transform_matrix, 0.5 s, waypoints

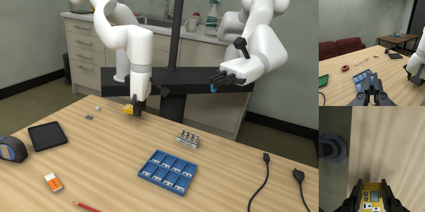R 535 -321 815, 1 1 -100, 87 -50 0, 39. L 710 -122 991, 30 -93 -20, -95 -30 -5, 7. Camera 1258 -451 1225, -85 24 -48, 23 97 8
right matrix: 0.500 0.866 0.006 0.535 0.866 -0.500 0.007 -0.321 0.009 0.001 -1.000 0.815; gripper: 0.039
left matrix: 0.013 -0.954 0.300 0.710 -0.204 -0.296 -0.933 -0.122 0.979 -0.049 -0.198 0.991; gripper: 0.007

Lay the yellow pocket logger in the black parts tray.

right matrix: 0.995 0.094 0.015 0.562 0.093 -0.992 0.081 -0.307 0.023 -0.079 -0.997 0.856; gripper: 0.029
left matrix: 0.011 -0.956 0.292 0.707 -0.204 -0.288 -0.936 -0.126 0.979 -0.049 -0.198 0.990; gripper: 0.000
